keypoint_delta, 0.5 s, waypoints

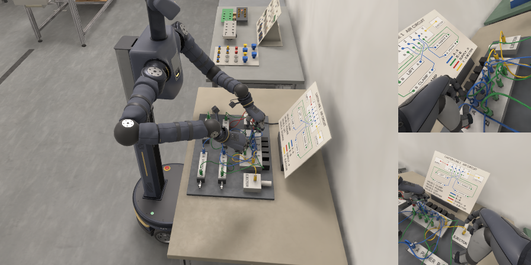R 116 1007 1044, 0 94 34, 100 0 0, 47, tips 16 5 124, 15 89 124, 6 44 74, -10 40 66, -22 39 60. L 238 1159 1316, -1 100 -9, -76 5 64, 10, tips 17 -29 106, 18 -65 108, 6 -43 74, -10 -40 66, -21 -39 60. Base. Camera 1250, -3 66 75, 100 4 0

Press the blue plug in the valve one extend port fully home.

R500500500495500500504500500t500500500i500499500m500500501l500500500 L493512482512499521494501517t500498500i500503499m500500500r500500499l500500500 B500500500
